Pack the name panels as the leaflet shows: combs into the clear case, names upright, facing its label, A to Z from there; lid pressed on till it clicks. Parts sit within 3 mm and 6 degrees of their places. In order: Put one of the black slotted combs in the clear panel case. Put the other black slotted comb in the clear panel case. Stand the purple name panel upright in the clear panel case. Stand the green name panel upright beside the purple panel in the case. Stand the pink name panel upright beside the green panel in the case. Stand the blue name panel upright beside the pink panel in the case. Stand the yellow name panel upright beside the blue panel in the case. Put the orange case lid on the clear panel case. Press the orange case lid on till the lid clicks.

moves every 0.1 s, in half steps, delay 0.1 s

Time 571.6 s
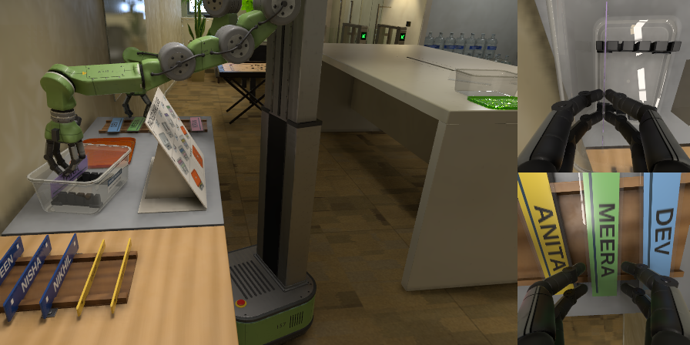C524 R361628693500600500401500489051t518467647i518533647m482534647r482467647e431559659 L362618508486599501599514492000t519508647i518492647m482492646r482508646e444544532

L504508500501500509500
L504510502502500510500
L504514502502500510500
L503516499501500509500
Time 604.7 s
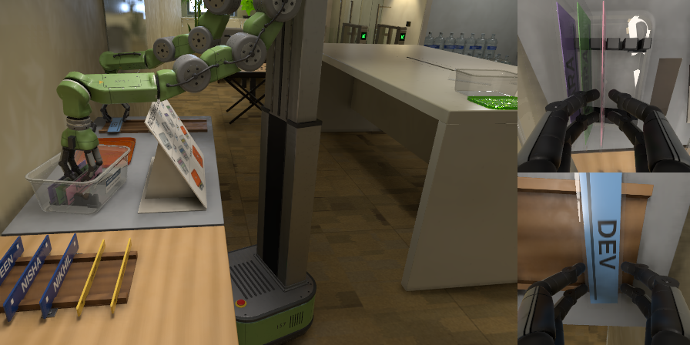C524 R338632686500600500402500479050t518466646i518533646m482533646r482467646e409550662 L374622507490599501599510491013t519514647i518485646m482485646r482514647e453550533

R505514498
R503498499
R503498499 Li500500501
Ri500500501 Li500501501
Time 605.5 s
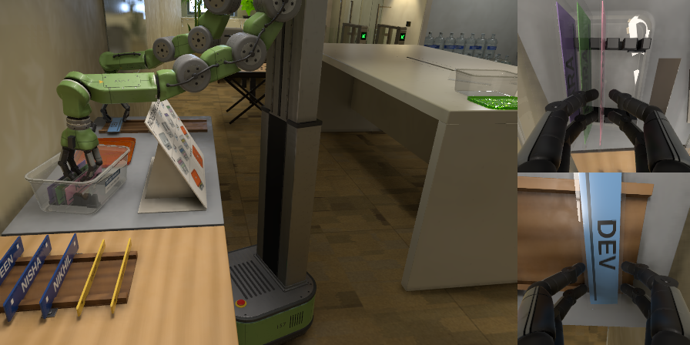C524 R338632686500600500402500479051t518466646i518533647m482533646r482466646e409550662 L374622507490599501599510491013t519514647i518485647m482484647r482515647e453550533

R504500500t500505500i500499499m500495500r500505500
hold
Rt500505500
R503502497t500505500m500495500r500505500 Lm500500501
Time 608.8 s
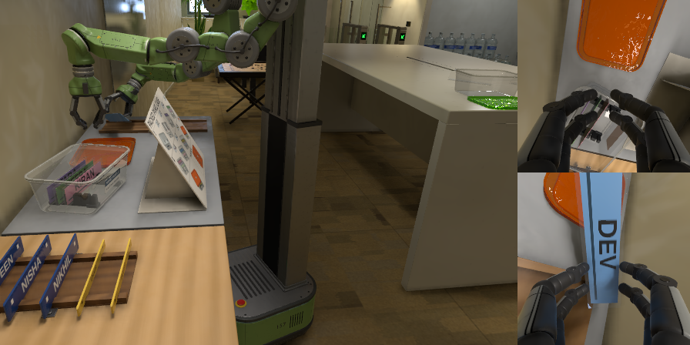C524 R347619654453559434444422470043t518472647i518531646m482530647r482469647e443567656 L366595556498600499590502545018t519516647i518483647m482484647r482517647e445533557

R538482436472488540500 L506480612501470503500e498484551
R545482432472490540500e523518486 L513484612502470501500e499496552
R545480430474490541500e540522474 L515484611502468501500e499492552
R548478429473492543500e524520484 L522492612503468499500e501490553
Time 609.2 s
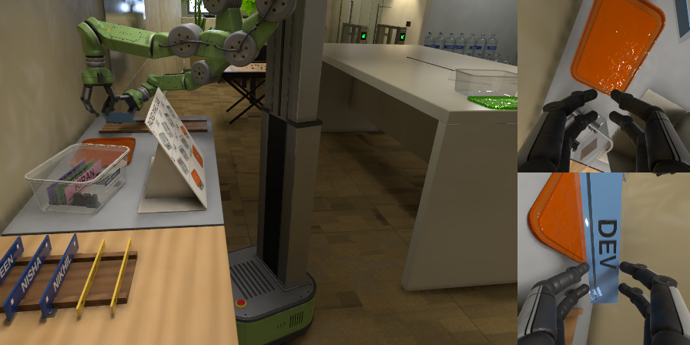C524 R354614640447530421471406484043t518472646i518531646m482530647r482469647e451571651 L367591579497600499578503563018t519516647i518483647m482484647r482517647e445531568

R550478430474492541500 L527498610503470499500e501496553
R542478442479494534500e516508487 L532506607503470499500e506502553
R534486456485496524500 L539518602502472496500e507504549
R519490476492498514500 L534516582502476496500
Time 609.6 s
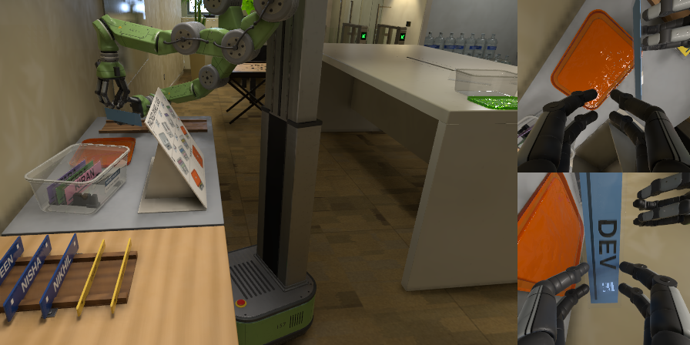C524 R363609628446503416497400498043t518472646i518531646m482530647r482469647e458573646 L372592602498600499562501579018t519516647i518483647m482484647r482517647e447531579

L527516558501484498500
L515508530502490501500
hold
Re500516500
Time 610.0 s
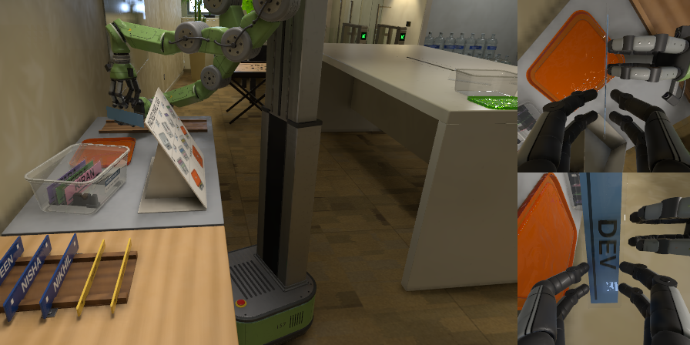C524 R364609626446499416500400501043t518472646i518531646m482530647r482469647e458573646 L376595613499600500553501585018t519516647i518483647m482484647r482517647e448531582

L503498497
hold
hold
L504512500501502498500i500501500r500499500
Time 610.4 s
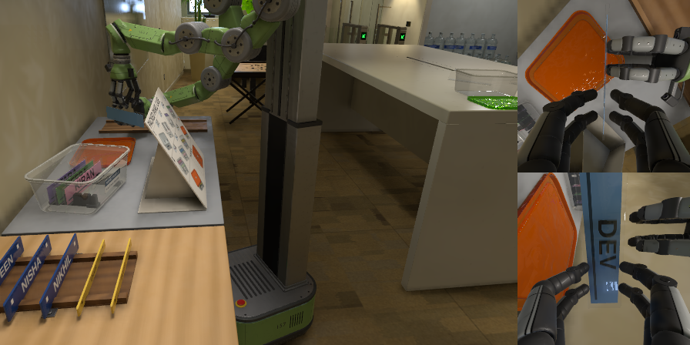C524 R364609626446499416500400500043t518472646i518531646m482530647r482469647e459574646 L376595613499600500553500585018t519516647i518483647m482484647r482517647e448531582

L504526500
L503532499
L501526498
L503514497
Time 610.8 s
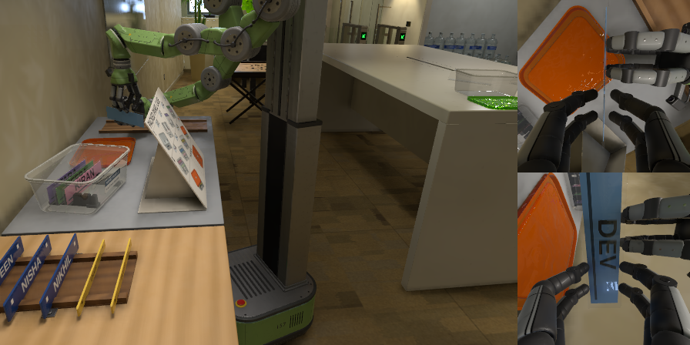C524 R364609626446499416500400500043t518472646i518531646m482530647r482469647e459574646 L376601613501600500554499584017t519516647i518484647m482484647r482516647e447532582

L505504498
hold
Lt500497500i500503500m500504500r500497500
Lt500494500i500505500m500506500r500494500
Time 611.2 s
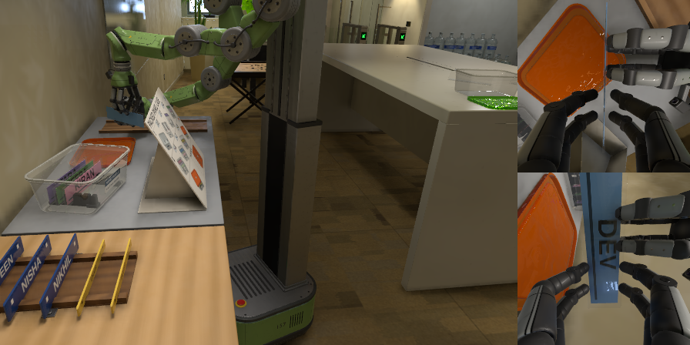C524 R364609626446499416500400501043t518472646i518531646m482530647r482469647e459574646 L376601613500600500554499584016t519516647i518484647m482484647r482515647e447533582

Li500505500m500506500
L503498499t500494500i500506500m500506500r500494500
Lt500494500i500506500m500506500r500494500
Lt500499500i500506500m500506500r500499500
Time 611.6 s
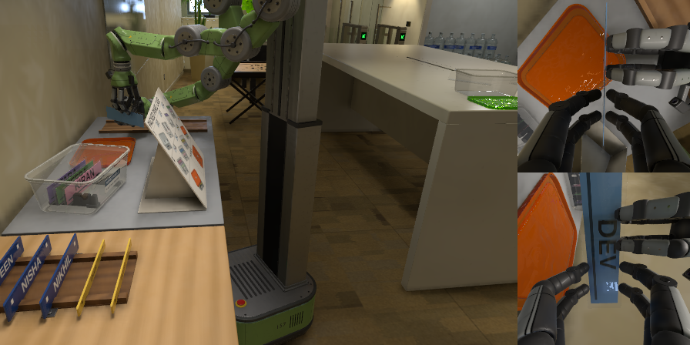C524 R364609626446500416500400500043t518472646i518531646m482530647r482469647e459574646 L376601613500600500554499584003t519509647i518490647m482491647r482510648e447533582

Lt500498499i500502499m500503499r500496499
Lt500493497i500508496m500509495r500490495
Lt500488494i500513493m500514492r500483492
Lt500487493i500516492m500517491r500481490
hold
Lt500488494r500482491
hold
Lt500488495
hold
Rt500517495i500478494
Rt500511497i500484496m500482495r500518495
Rt500501499i500495499m500495498r500505498
Rt500493500i500504500m500504500r500496500
Rt500492500i500505500m500505500r500495500
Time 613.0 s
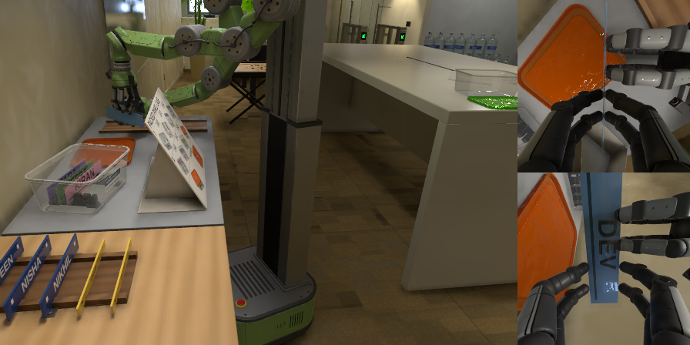C524 R364609626446499416500400501043t518472646i518531646m482530647r482469646e459574646 L376601613500600500554499584000t519508647i518492646m482492647r482508647e447533582

Ri500506500m500506500r500495500
Ri500503500m500503500r500497500
Rr500499500
R504498502
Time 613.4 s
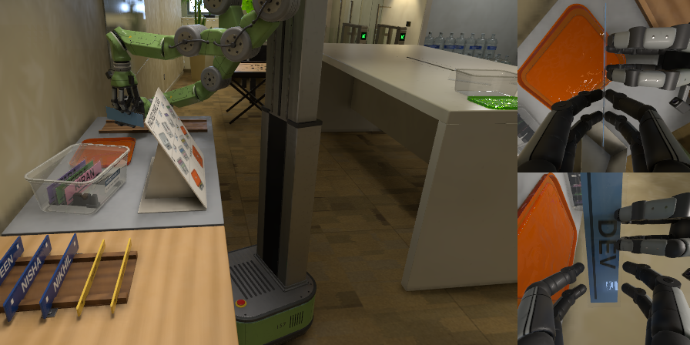C524 R364609626446499416500400501055t518464646i518536646m482535647r482464646e459574646 L376601613500600500554499584000t519508647i518492646m482493647r482508647e447533582

R510498511
R519498526 L502496496
R528500547506502492500 L497494477498506499500
R531502564513504480500t500502500i500498500m500498500r500502500 L488488451498514499500
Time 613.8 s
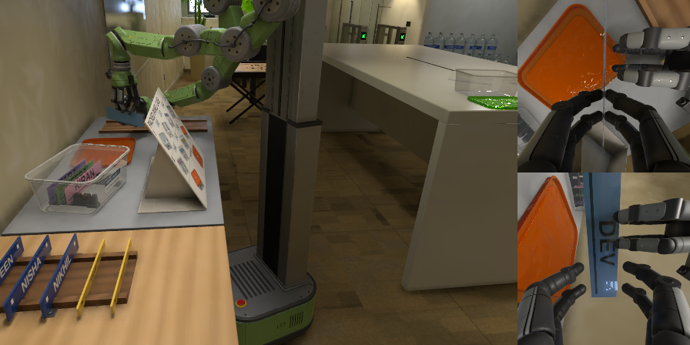C524 R367609631446502416498400499055t518464646i518536646m482535647r482464646e460574646 L376601612501600500555500583000t519508647i518492646m482493647r482508647e447533582

R527504573521508467500t500504500i500494500m500494500r500506500 L479482421497524501500
R522508575524512458500t500502500i500498500m500498500r500502500 L474478399497530501500
R518508575529516454500t500505499i500494499m500493499r500507499 L473478386498534499500
R515508576531516454500t500499500i500501500m500501500r500499500 L476478383498534499500
